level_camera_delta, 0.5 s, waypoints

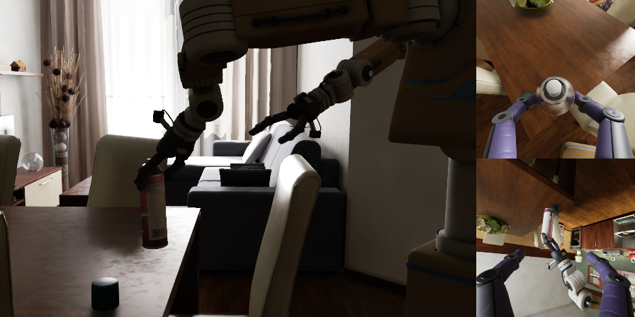R 73 109 1186, -76 49 -43, 53 8 -85, 100, tips 0 -58 146, 0 58 147. L -182 203 1084, -51 76 40, 57 -5 82, 49, tips 0 33 145, 0 -33 146. Camera 1224, 0 14 99, 100 -1 0

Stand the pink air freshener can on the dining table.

R503498502501501500501t500500500i500500500 L480589494495496505485t500465486i500549476
